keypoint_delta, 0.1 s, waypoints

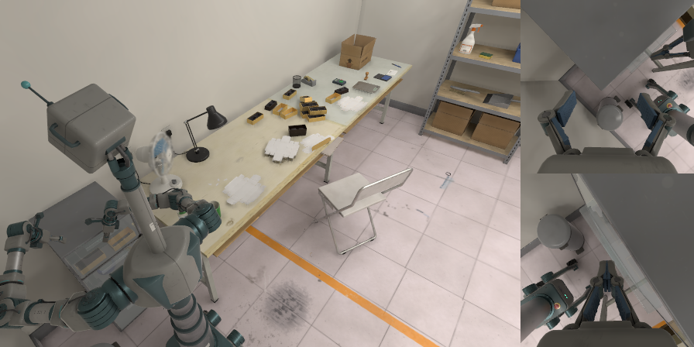R -842 1297 976, -42 90 -16, -33 1 94, 0. L -986 1152 855, -4 91 41, 100 0 9, 96. Base. Camera 2148, -2 66 75, 100 3 0

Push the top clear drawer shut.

R494500505498499501499499501 L498502501500500500500500500 B500501500
